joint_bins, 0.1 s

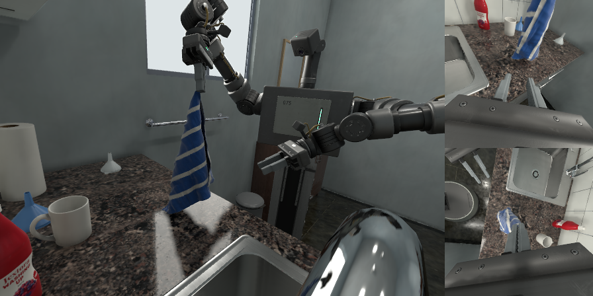R joints 144 29 -123 86 -63 42 -127, 583 -222 383, 27 28 -92, 94 15 32, 2. L joints 101 26 -109 127 -19 -35 -68, 502 -39 164, 47 -74 -48, -85 -53 0, 33. Torso joints 743. Camera 1088 99 396, -86 -41 -29, -45 89 7

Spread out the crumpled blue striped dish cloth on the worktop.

126 129 132 135 130 126 131 0 123 129 128 129 131 125 122 69 128
